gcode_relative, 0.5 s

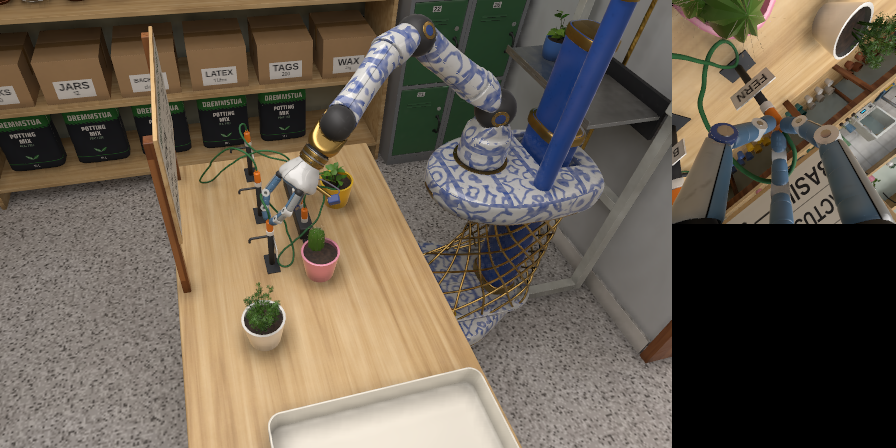R 722 242 158, 64 25 -73, 63 37 68, 10, tips 0 -19 147, 9 -2 145, -11 -2 147. Base. Camera 826 1039 953, -21 -67 -71, -97 26 5

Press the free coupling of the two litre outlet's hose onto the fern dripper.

G91 G1 X0.0 Y0.0 Z0.0 A0.0 B0.0 C0.0 S33.4
M100 (thumb) 0.0 -14.5 0.8
M100 (index) 22.9 12.0 5.5
M100 (middle) -22.2 11.7 4.1
